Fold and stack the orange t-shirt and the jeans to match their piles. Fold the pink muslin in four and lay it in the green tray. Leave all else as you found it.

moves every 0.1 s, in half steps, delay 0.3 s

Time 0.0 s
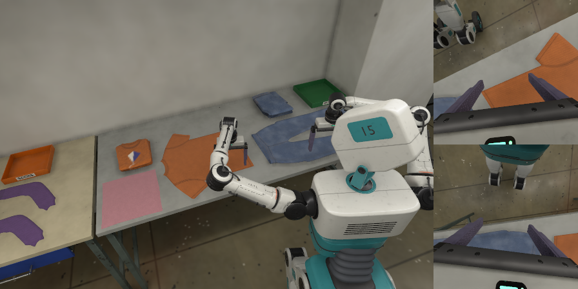C542 R615729489500600500400500497128e687674470 L502754493500600500400500497128e491691419

hold
B501500496
B502500487
B504500474
L503500501 B505500460
R503500501 B507500449
L503500501 B509499440
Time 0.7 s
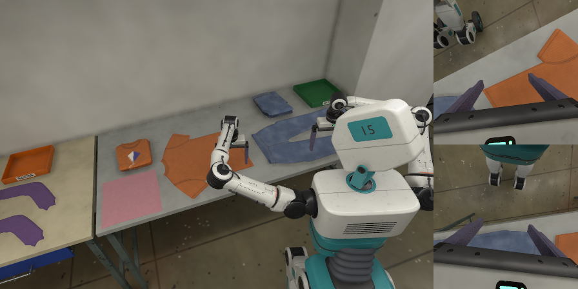C542 R617729489500600500400500500128e688674470 L505754497500600500400500499128e491691421

L501500502 B510499433
B510499427
B510499425
B510499426
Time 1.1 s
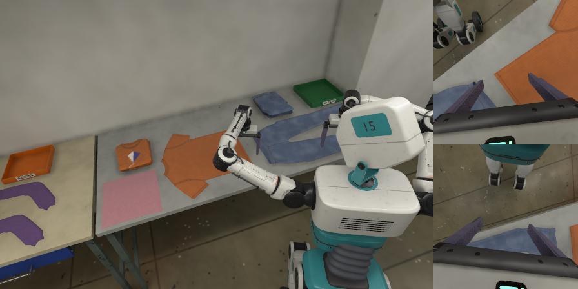C542 R633729492500600500401500516128e698674462 L524754518500600500401500516128e497691443

L503500501 B510500429
B510500434
L500500500 B508500441
L497500499 B507499450
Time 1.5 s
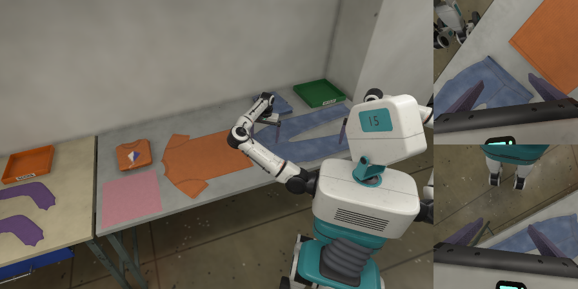C542 R657729491500600500408500540128e714674444 L558754544500600500408500540128e516691482

B505499462
B504500475
L498500501 B502500488
R496500501 L496500499 B505500497
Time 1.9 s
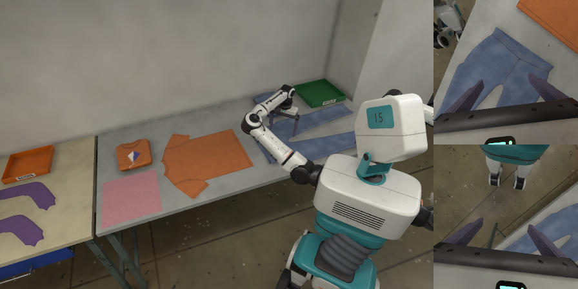C542 R672729488500600500416500554128e721674432 L582754555500600500416500554128e531691500

R498500501 B514500500
B527500500
B540500500
B550500500
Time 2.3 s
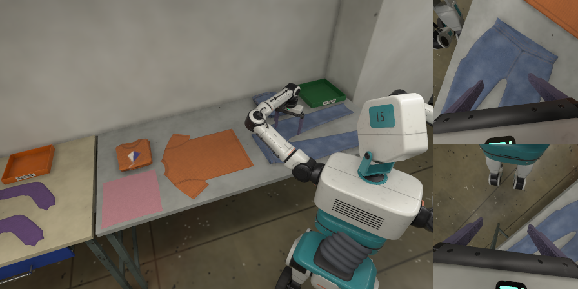C542 R675729489500600500417500556128e723674433 L586753558500600500417500556128e534691504

B557500500
B562500500
B563500500
B560500500
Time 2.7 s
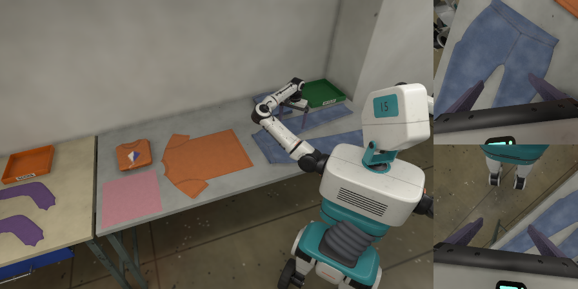C542 R686729506500600500417500556128e734674450 L598754575500600500417500555128e545692521

B555500500
B548500499
B538500499
B526500500
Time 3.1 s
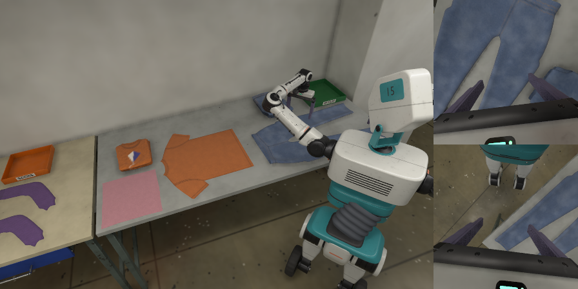C542 R701729529500600500417500556128e749674472 L612754597500600500417500555128e560691543

B513500501
B503500503
B500500510
B501500521
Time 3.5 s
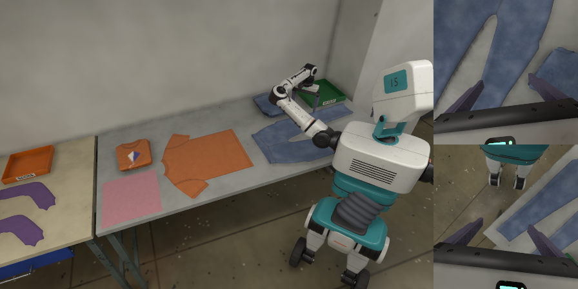C542 R708729539500600500417500556128e756674482 L620754608500600500417500556128e567691554

B504500532
L498502501 B506500541
R498500501 B507501549
L497500499 B507501557
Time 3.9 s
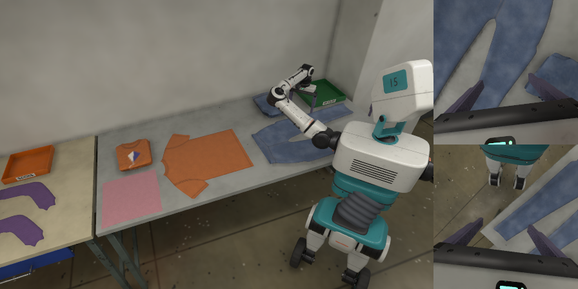C542 R705729541500600500415500552128e755674485 L613754606500600500414500552128e564691551

B507500565
B508500570
B509500574
B509501577
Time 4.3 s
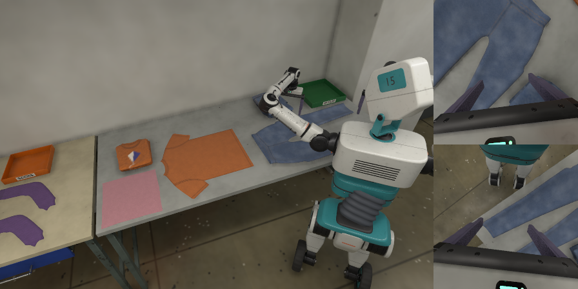C542 R690729551500600500406500535128e750674507 L588754597500600500406500535128e549692533

B509501579
B509501579
B509501578
R500500500 B509500575
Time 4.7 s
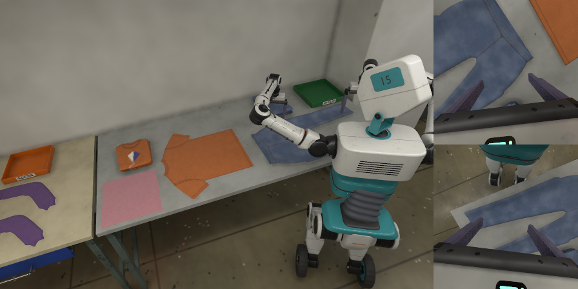C542 R670729559500600500401500513128e738674530 L559754580501600500401500512128e536692509

B508500571
B507500566
B507501559
B506501551
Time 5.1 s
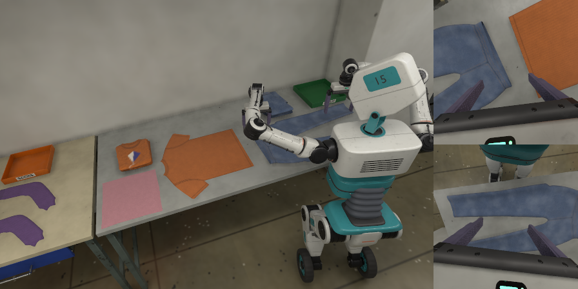C542 R651729562500600500400500492128e725674545 L538754561501600500400501492128e531692489

B505500542
B504500533
L501498502 B503500523
R501500502 L501500502 B501500513
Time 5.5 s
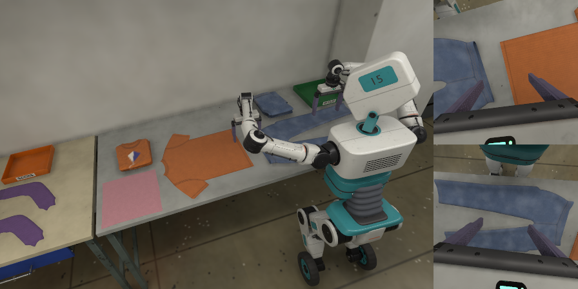C542 R634729561500600500403500475128e710674558 L524754541500600501403501475128e529692467

R503500501 L501500504
hold
hold
hold
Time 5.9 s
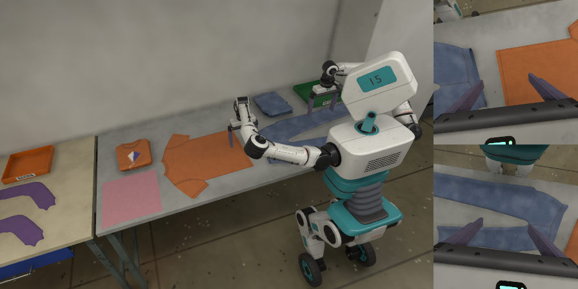C542 R629729561500600500405500469128e703674563 L520754533500600500405500469128e530692459

hold
hold
R516504522504500501496 L510498516504500501496
R533510546510500503488 L520496533510500503488
R549514568515500506500 L532492550515500506500
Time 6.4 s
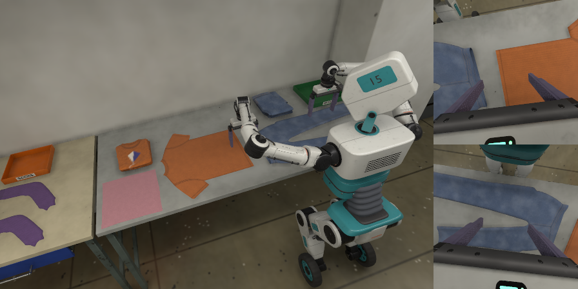C542 R629729560500600500405500470128e704674563 L520754534500600500405500469128e530691459

R558516584517500507480 L539490563517500507480
R563518590519500506500e575516510 L541490569519500506500
R564518594518500504492e574516506 L542490568521500505492
R564516592519500506500e573520504 L542488566521500505500
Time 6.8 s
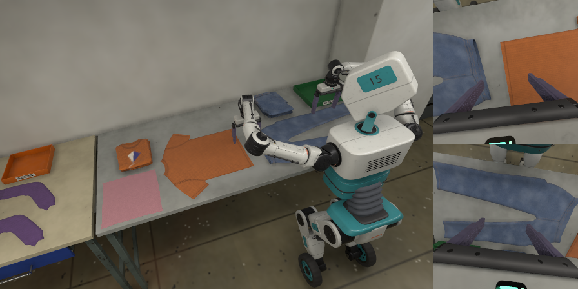C542 R639732574496599510405499470108e716676566 L526752544497599510405500469108e531688462

R563518590519500506492e573524502 L540488567519500506492
R565518590521500505500 L541490569519500506500
R564516592521500505491 L541490569521500505492
R564516592519500506500 L542488566521500505500
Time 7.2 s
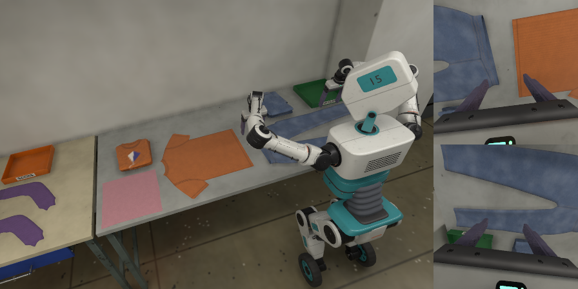C542 R653736595492597524405499469092e732681567 L535750559492597524405499469092e534683468

R563516590518500504492 L542488566521500505492
R565516590520500504500 L541486569521500505500
R565516590521500505492e554532486 L540488567519500506492
R565516590520500508500e552532484 L542488566519500506500e519488538
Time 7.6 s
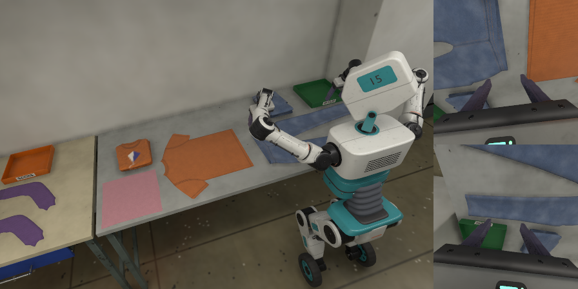C542 R665739612488593535405499469075e743687567 L543748572488593536405499468076e536679473

R562512589519500506497 L541488564519500506496e509502537
R549510570516500503500 L530490551516500503500e500510530
R533508548511500502500 L521492535511502502500e495514521
R517502524507500502500 L510496518e495510510
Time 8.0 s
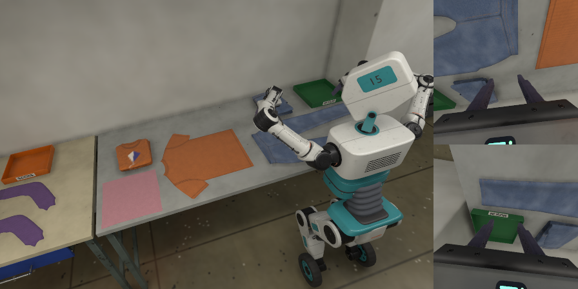C542 R681743634483585550405500468064e757696564 L554745588482585550405499468064e542675484

R504502507
L500500500502500499500
hold
hold
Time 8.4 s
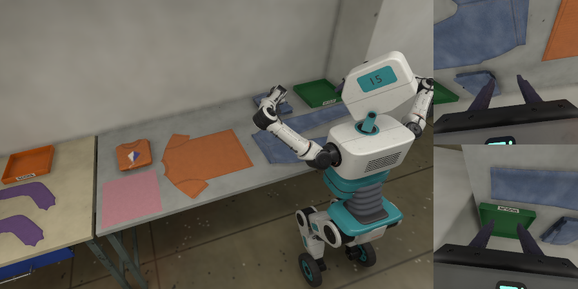C542 R685744641482582554405500468064e760698563 L556744593482582554405500469064e541677487

R503500501496508501500 L495500498499492496500
R508500504493518504497 L490500495496482493500
R511502507491524505500 L485502493495476491500e501504510
R515504507489530506500 L483504489494470489497e496512512
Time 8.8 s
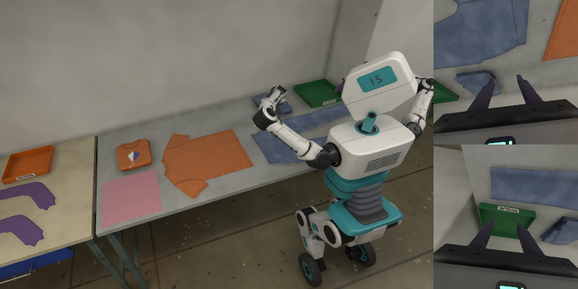C542 R686744641483583554404499470064e759698563 L556744592482582554406501466064e541677487

R513506508487534506500 L483506489494466487500e498506513
R513506506486534507500 L483506489493466486500e505500515
R513508506486532507500 L485508488494468487500e503506516
R513508506487532506497 L485510488494468487500e498514518
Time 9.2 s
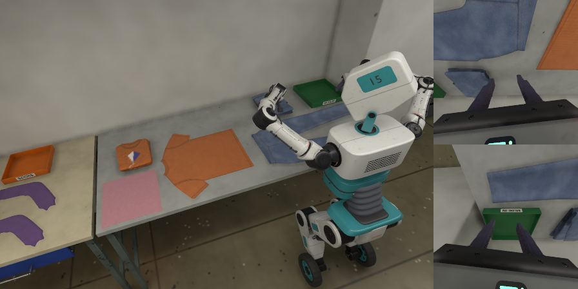C542 R688745643490586550401493492061e755696565 L553745590478586546416507447064e541678490

R512510504487534505500 L488510489494466487500e500510517
R512510504487534505500 L488512489494466487497
R510512503487532506500 L490512491494468487500
R510514503487532506500 L490514489493468486500
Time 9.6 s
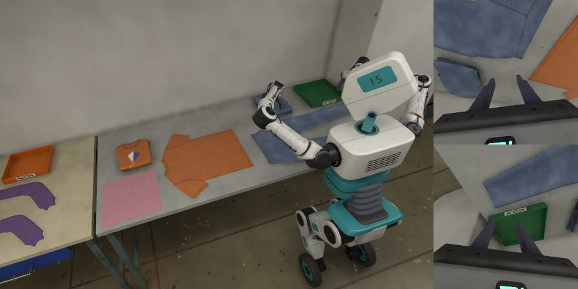C542 R691747644498591542402489518058e750695568 L550747588476591535433511427061e541680493

R510516503487534506500 L492516490494466487500
R507516502487534506497 L492516490494466487497
R507518502487532506500 L494518489494468487500
R506520500487532506500 L494520489493468486500
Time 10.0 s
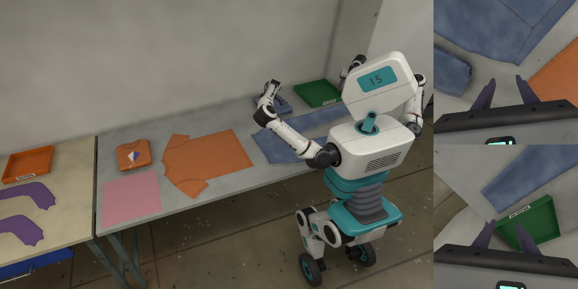C542 R693750644503594533411487543058e745696570 L548750586478594525455513412058e543680497

R506520500487532506496 L495520491494468487500
R504522501487532506500 L497520492494468487500
R504524499487534506500 L499524492494466487500
R502524499487534506500 L499526492494466487497
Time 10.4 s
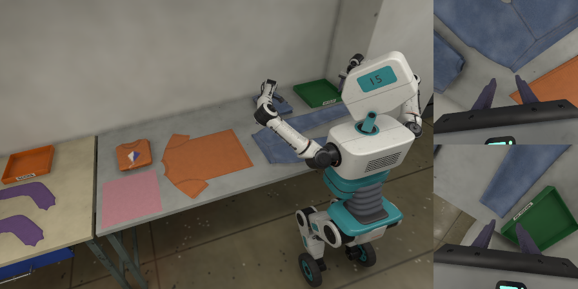C542 R695754645505597522425489565054e740697573 L546754584483597515479512403055e544681500

R502526499487532506500 L499528492494468487500
R501528497487532506496 L500528494493468486496
R501530497487532506500 L502530493493468486500
R499534498487532506500 L504534492494468487500
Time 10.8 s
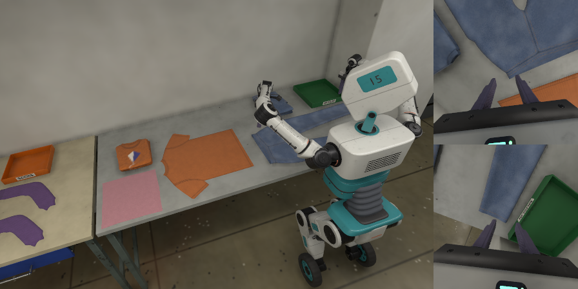C542 R695759644504599511445493583054e735700575 L546759582490599507505507400052e544683503

R499546498489526506500 L504546494495474491500
R499560498493516504500 L503558497498484494500
R500562500 L501562496499492496500
R500554500500502500500 L499554496
